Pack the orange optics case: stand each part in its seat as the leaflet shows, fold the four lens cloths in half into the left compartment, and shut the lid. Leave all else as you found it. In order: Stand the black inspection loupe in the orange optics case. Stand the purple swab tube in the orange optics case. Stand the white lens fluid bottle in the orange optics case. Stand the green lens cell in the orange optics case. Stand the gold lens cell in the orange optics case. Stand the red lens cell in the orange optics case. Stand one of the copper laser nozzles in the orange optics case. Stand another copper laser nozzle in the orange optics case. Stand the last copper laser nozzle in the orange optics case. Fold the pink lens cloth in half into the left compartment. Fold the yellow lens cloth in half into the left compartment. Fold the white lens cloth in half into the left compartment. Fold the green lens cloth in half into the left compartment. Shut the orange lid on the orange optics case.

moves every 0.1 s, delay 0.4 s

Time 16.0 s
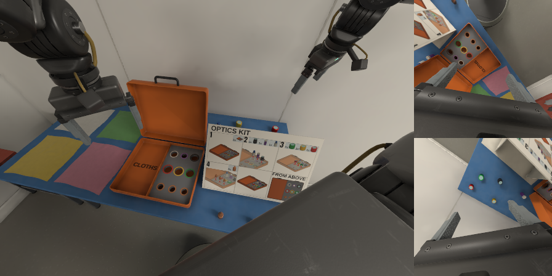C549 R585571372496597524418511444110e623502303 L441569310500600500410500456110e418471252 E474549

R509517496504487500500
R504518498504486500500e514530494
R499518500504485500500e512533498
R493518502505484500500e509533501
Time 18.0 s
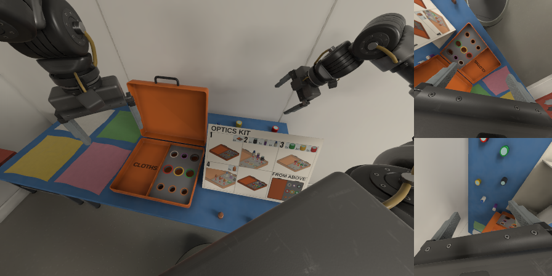C549 R572591379465586538523548415110e634549310 L441569310500600500410500456110e418472252 E474549

R488489506507489494500e492493509
R490490505506491494500e493493508
R491491504505493495500e495493506
R492491503505494496500
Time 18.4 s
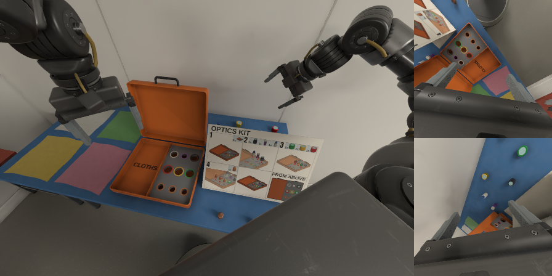C549 R563586383465584541545554429110e630546316 L441569310500600500410500456110e418472252 E474549

R494493502504495497500
R496495501503496497500
R498496501
R499498501501499499500
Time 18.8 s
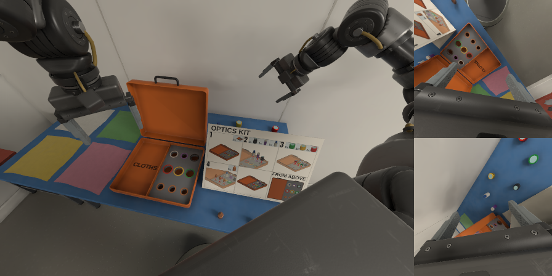C549 R559582385466583544559555441110e627543319 L441568310500600500410500456110e418472252 E474549

hold
hold
hold
R499501500500499500500
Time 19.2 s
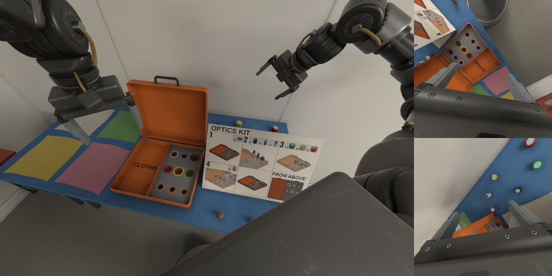C549 R557579386467582546565555447110e625541321 L441568310500600500410500456110e418472252 E474549

R497503500500497498500
R493507501501494495500e494492505
R490511501502491492500e492490507
R489514501503489489500e488488510
R489516501503487486500e488488511
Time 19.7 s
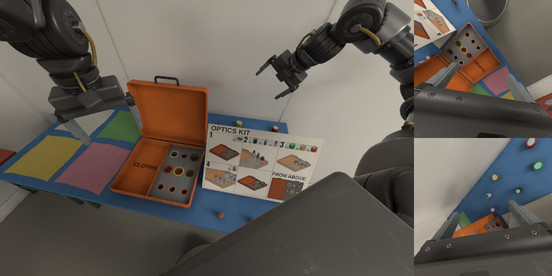C549 R557580386467583546566555449110e625541321 L441568310500600500410500456110e418472252 E474549

R492517502504485484500e484484512
R496517502504484482500e484482511
R500515502504484481500e483479510
R504512502504486482500e486480507
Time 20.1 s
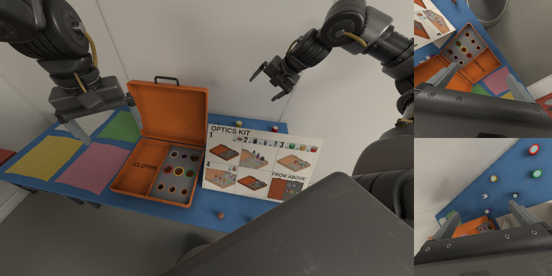C549 R553585387472585544579547460110e622538324 L441569310500600500410500456110e418472252 E474549

R508510503504487483500e488479504
R511507502503489485500e489480502
R512504502502491487500e491483501
R511503502501494490500e494487500
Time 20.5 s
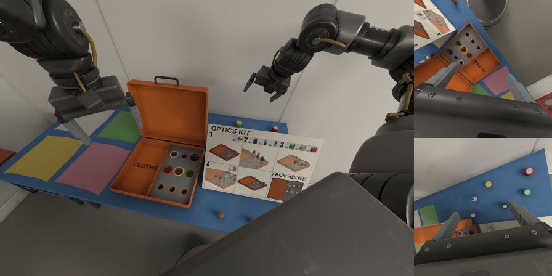C549 R551592388485588544595525483110e616531329 L441569310500600500410500456110e418472252 E474549

R507501502501496494500e496492500
R503501500501498497500
hold
R500500499
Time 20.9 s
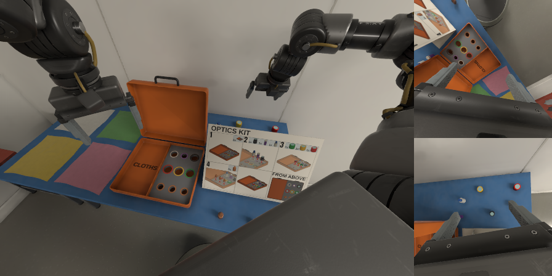C549 R556595389497589546600504499110e611523330 L441569310500600500410500456110e418472252 E474549

hold
R500500500500500500489
R500504499499501500500 L497501497500498500500
R499511497497501500483 L493502493500496500500
